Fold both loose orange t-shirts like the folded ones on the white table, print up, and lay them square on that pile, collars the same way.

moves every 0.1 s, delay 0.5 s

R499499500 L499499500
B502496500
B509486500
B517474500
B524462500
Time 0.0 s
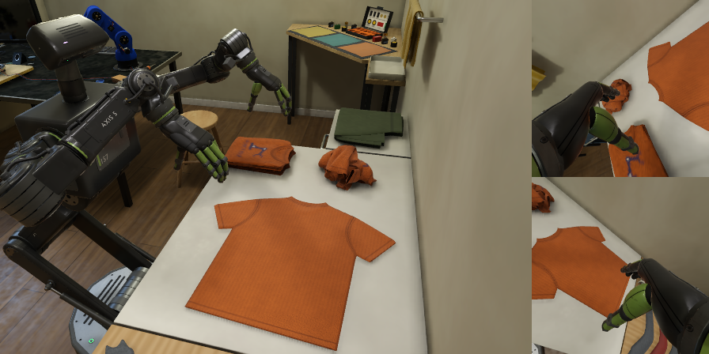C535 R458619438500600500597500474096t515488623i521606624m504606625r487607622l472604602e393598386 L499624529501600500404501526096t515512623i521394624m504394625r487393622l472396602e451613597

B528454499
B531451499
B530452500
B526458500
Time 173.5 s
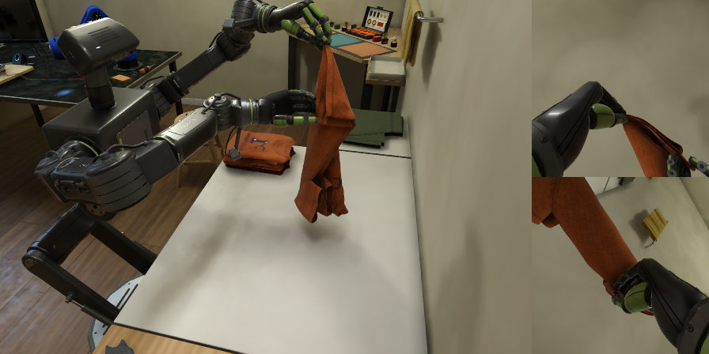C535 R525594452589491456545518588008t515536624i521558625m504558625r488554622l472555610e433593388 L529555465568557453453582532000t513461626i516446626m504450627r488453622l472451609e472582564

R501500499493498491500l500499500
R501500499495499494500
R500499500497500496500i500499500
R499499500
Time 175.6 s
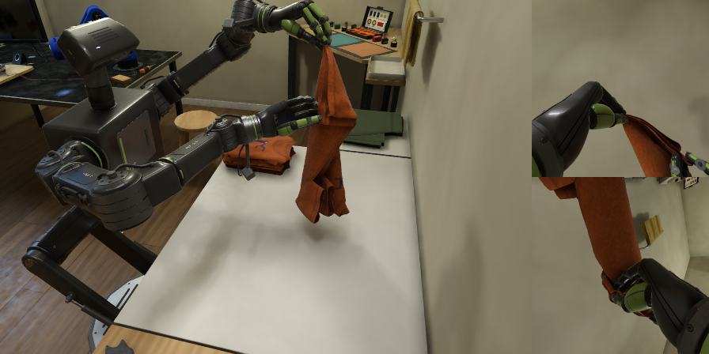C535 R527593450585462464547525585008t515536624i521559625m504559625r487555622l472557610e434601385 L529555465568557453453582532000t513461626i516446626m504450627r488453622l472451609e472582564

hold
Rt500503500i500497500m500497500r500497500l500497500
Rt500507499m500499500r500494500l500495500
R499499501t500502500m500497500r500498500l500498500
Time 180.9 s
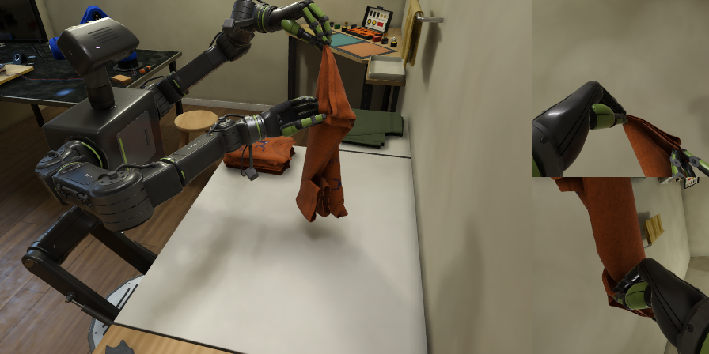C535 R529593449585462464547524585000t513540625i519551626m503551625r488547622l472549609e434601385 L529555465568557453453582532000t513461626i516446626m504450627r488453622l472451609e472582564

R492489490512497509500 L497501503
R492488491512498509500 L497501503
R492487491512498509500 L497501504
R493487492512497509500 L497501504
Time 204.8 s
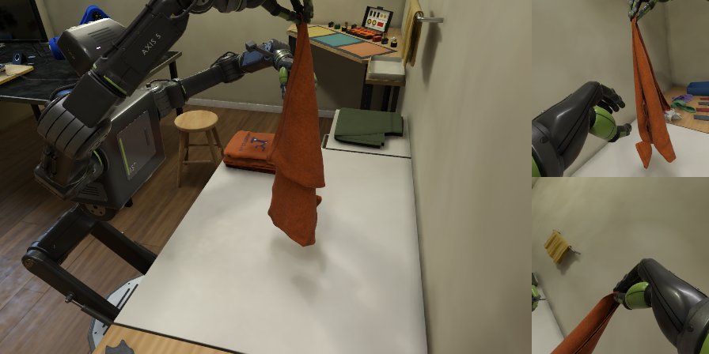C535 R514536445563571533563429533000t512540625i519551626m503551626r488544620l472549609e418568394 L516598491498565424445562555033t515477625i521429625m504429625r487428622l473427610e464613597

R503500501500510500500 L496506491495489512500
R503500501500510499500 L496506491495488511500
R503500500500510499500 L497506491495488511500
R503500500500510500500 L497506491495488512500r500501500l500501500
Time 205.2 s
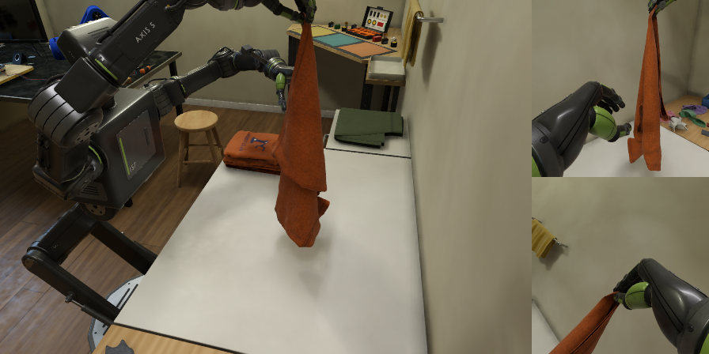C535 R516537445567571523567429523000t512540625i519551626m503551626r488544620l472549609e414564397 L515601487500559419427555540032t515477625i521430625m504429625r488429622l472427610e462608599

R503500501500509500500 L497506491495489512500
R503499501500509500500 L496506491494489511500
R503499500500510500500 L496506491494489511500
R503499500500510500500 L496505491495489512500t500498500i500501500
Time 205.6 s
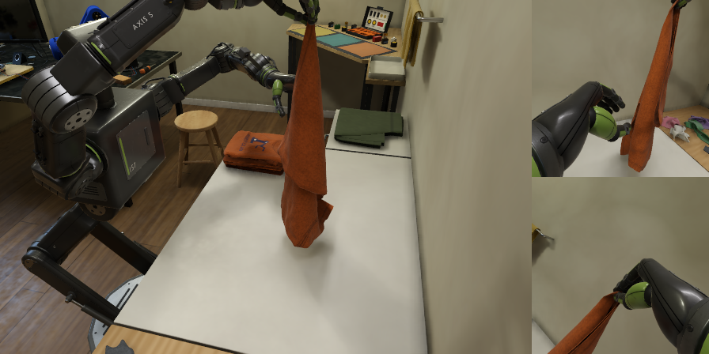C535 R518537446570570513569429514000t513540625i519551626m503551626r488544620l472549609e412560401 L513604483504553416413544524031t515476625i521430625m504430625r488429622l472427610e461604599

R503500501500510499500e499492518 L496505491495489512500t500499500m500501500
R503501501499509500500 L496506491495489511500
R503499501499508500500 L496506491496490510500
R503499500500508500500 L496504492497491509500r500501500l500501500
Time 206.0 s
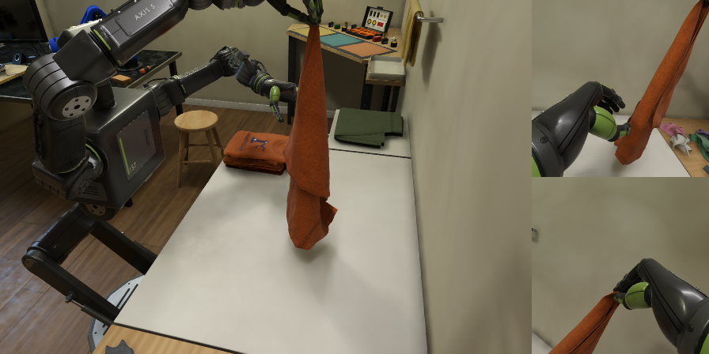C535 R520538446571571504571429504000t513540625i519551626m503551626r488544620l472549609e411556407 L513607480510548413404529505031t515476625i521430625m504430625r488430622l472428610e465607595

R501500500500506500500e506501507 L497503494497493507500
R500500500500504500500 L497502496498496504500
R499499499 L498500498499498502500
hold
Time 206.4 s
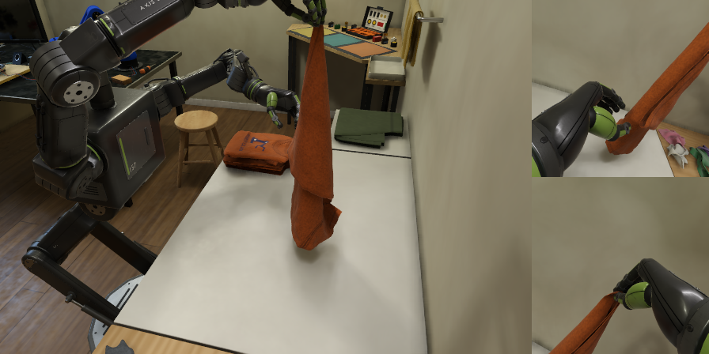C535 R522539446571571493570429494000t513540625i519551626m503551626r488544620l472549609e411553414 L512609476516543411401512488029t516475625i521431625m504431625r488430622l472428610e470607590

hold
hold
L499499499
hold
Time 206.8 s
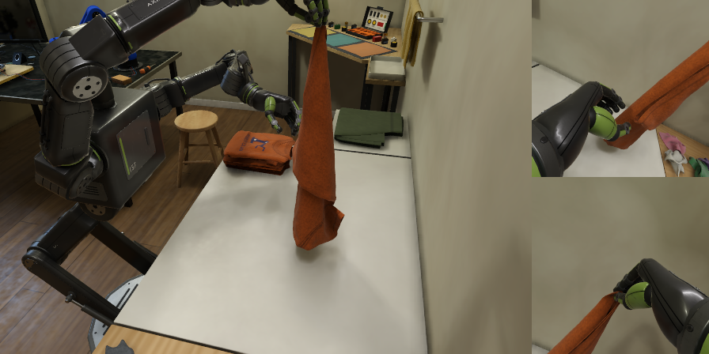C535 R524539446569571487570429488000t513540625i519551626m503551626r488544620l472549609e413553418 L511611474521541411403501477029t516475625i521431625m504431625r488431622l472429610e472606585

hold
hold
hold
hold
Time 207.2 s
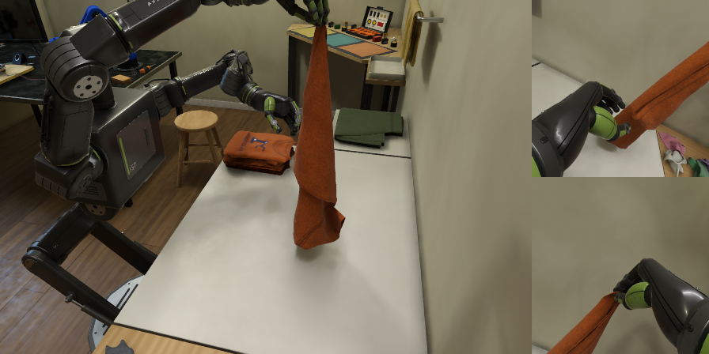C535 R524539446569571487570429487000t513540625i519551626m503551626r488544620l472549609e413553418 L511611474521540411403500477029t516475625i521431625m504431625r488431622l472429610e473606585

hold
hold
hold
hold
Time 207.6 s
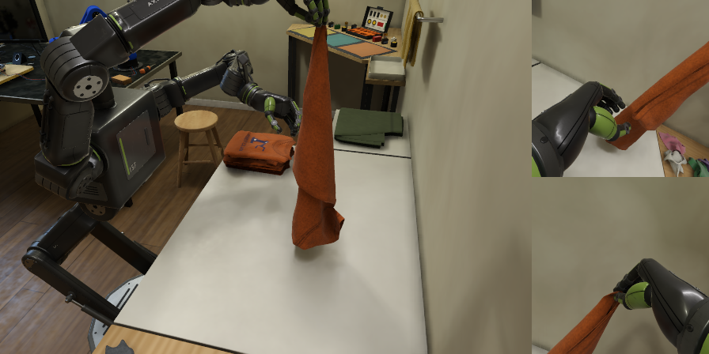C535 R524539446569571487570429487000t513540625i519551626m503551626r488544620l472549609e413553418 L511611474521540411403500477029t516475625i521431625m504431625r488431622l472429610e473606585

hold
hold
hold
hold
hold
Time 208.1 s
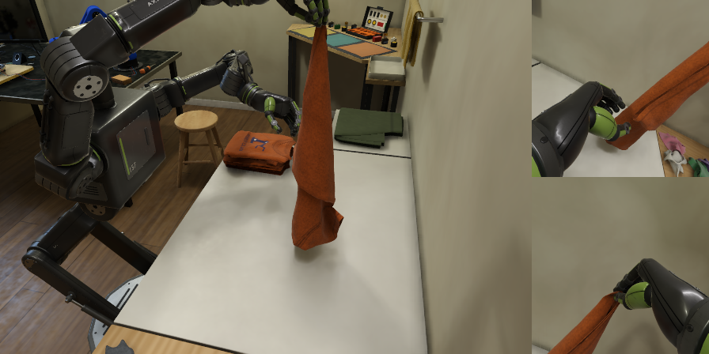C535 R524539446569571487570429487000t513540625i519551626m503551626r488544620l472549609e413553418 L511611474521540411403500477029t516475625i521431625m504431625r488431622l472429610e473606585

hold
hold
hold
hold
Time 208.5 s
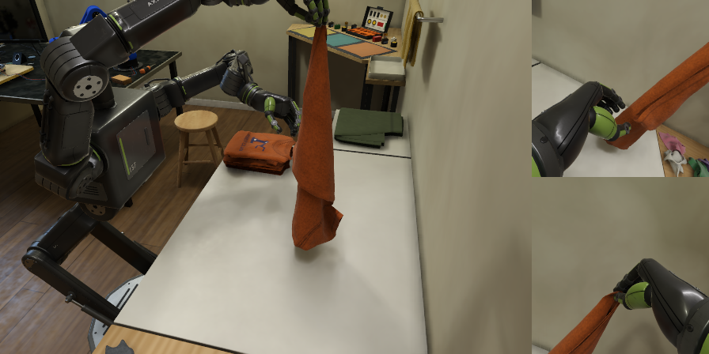C535 R524539446569571487570429487000t513540625i519551626m503551626r488544620l472549609e413553418 L511611474521540411403500477029t516475625i521431625m504431625r488431622l472429610e473606585

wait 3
L499500497
L499501494
L500502491
L501502488e505497490
L502503486
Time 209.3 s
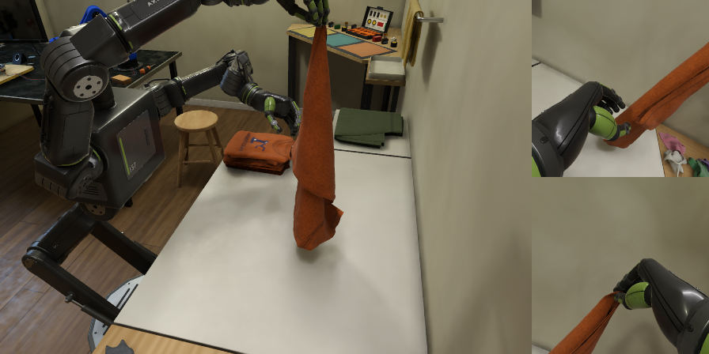C535 R524539446569571487570429487000t513540625i519551626m503551626r488544620l472549609e413553418 L511611474521540411403500477029t516475625i521431625m504431625r488431622l472429610e473606585

L502503485
L502504484
L502505484
L502505484
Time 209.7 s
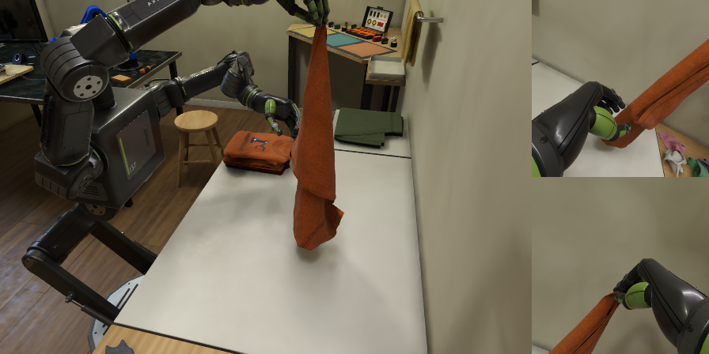C535 R524539446569571487570429487000t513540625i519551626m503551626r488544620l472549609e413553418 L512612471521540411403500477029t516475625i521431625m504431625r488431622l472429610e474606583

L502504484
L502504484
L502505485e505499486
L502505487
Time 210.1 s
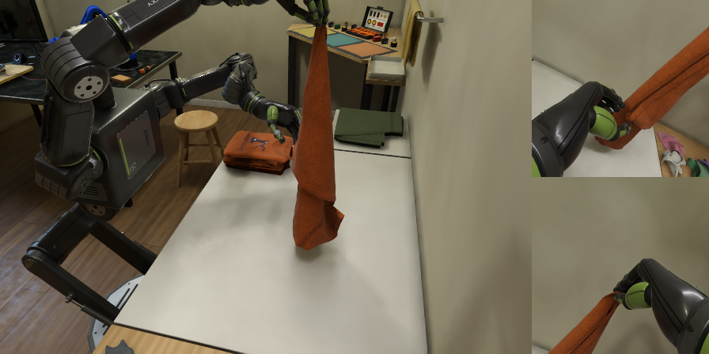C535 R524539446569571487570429487000t513540625i519551626m503551626r488544620l472549609e413553418 L513614464521541411403500477029t516475625i521431625m504431625r488431622l472429610e477606577

L501503488
L501503491
L500501494
L499500497
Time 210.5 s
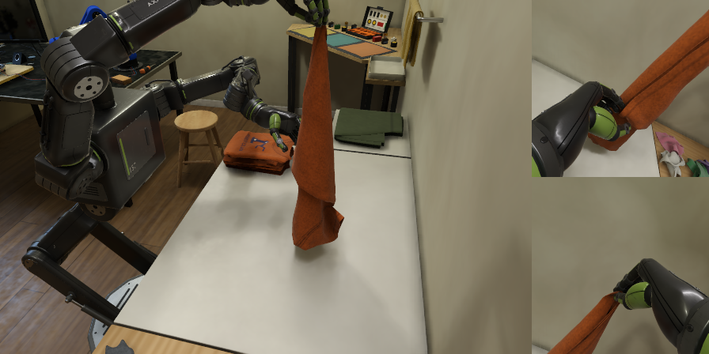C535 R524539446569571487570429487000t513540625i519551626m503551626r488544620l472549609e413553418 L514617458521541411403500477029t516475625i521431625m504431625r488431622l472429610e480607570

L499500499
hold
hold
hold
